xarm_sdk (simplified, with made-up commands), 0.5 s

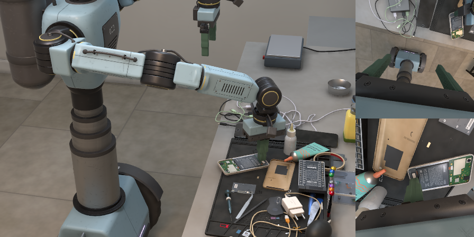R 609 -193 22, -1 0 -100, -85 -52 1, 0. L 419 -18 286, 0 0 -100, 0 -100 0, 110. Camera 711 -1613 975, -21 84 -50, 97 23 -2
right.set_servo_cartesian([608.8, -192.5, 21.9, 179.5, 0.4, -58.4])
right.set_gripper_position(0)
left.set_servo_cartesian([419.2, -17.6, 286.0, 180.0, -0.1, 0.0])
left.set_gripper_position(850)

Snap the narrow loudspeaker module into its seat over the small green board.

right.set_servo_cartesian([608.0, -192.5, 15.8, 179.3, 0.6, -58.3])
right.set_gripper_position(1)
left.set_servo_cartesian([421.3, -18.1, 285.0, 180.0, 0.0, 0.0])
